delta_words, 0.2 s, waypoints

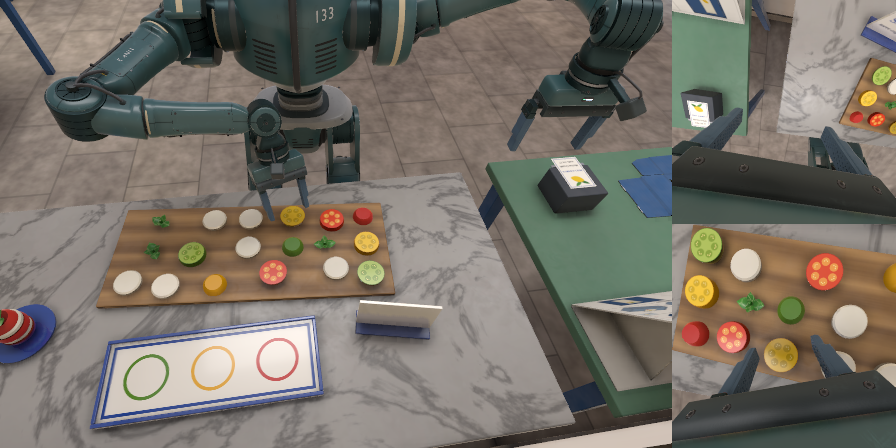R -90 649 501, 18 93 -33, -88 0 -47, 73. L 391 436 497, 0 100 0, -100 0 -6, 110. Base. Camera 1585, 2 82 58, 100 -3 0

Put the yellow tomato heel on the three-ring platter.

R right 2 down 15 away 11 tipnear 2 cw 16 tipright 1 L right 0 tipaway 0 B500500500
